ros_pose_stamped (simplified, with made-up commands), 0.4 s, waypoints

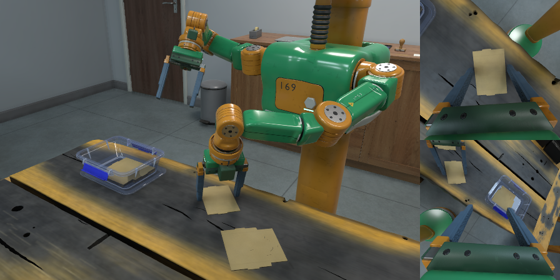R 319 -260 184, 57 19 -80, 57 -79 22, 80. L 392 -46 14, -21 -28 -94, -80 60 0, 79. Camera 925 401 474, -68 -60 -42, -66 75 0
right_pose: {position: {x: 0.3190, y: -0.2599, z: 0.1835}, orientation: {x: 0.892, y: 0.324, z: 0.316, w: 0.010}}
right_gripper: {position: 0.0800}
left_pose: {position: {x: 0.3923, y: -0.0457, z: 0.0143}, orientation: {x: 0.442, y: -0.879, z: 0.082, w: 0.160}}
left_gripper: {position: 0.0793}

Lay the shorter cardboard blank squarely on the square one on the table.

right_pose: {position: {x: 0.3193, y: -0.2595, z: 0.1837}, orientation: {x: 0.891, y: 0.325, z: 0.316, w: 0.011}}
left_pose: {position: {x: 0.3924, y: -0.0457, z: 0.0103}, orientation: {x: 0.441, y: -0.880, z: 0.084, w: 0.156}}
left_gripper: {position: 0.0739}
